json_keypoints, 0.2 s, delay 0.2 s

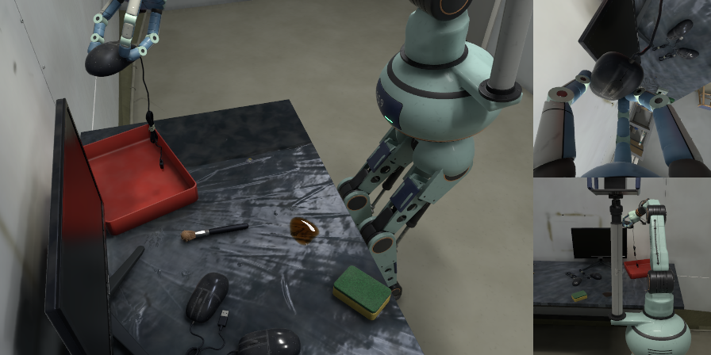R 694 212 1176, 42 63 -65, -83 56 0, 36, tips 0 -56 152, 7 10 147, -7 7 146. Camera 632 981 1544, -17 -72 -67, -97 24 -2
{"arm": {"points": [643.6, 137.0, 1254.8, 717.5, 196.7, 1176.5, 671.4, 228.0, 1176.5], "thumb": [0.0, -56.2, 152.5], "index": [6.6, 9.6, 146.8], "middle": [-6.9, 6.9, 146.2]}}

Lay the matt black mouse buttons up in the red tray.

{"arm": {"points": [673.9, 49.3, 1255.3, 745.6, 109.3, 1177.3, 712.9, 134.1, 1177.1], "thumb": [0.0, -34.7, 151.7], "index": [0.9, -2.5, 141.4], "middle": [-1.2, -6.5, 139.7]}}
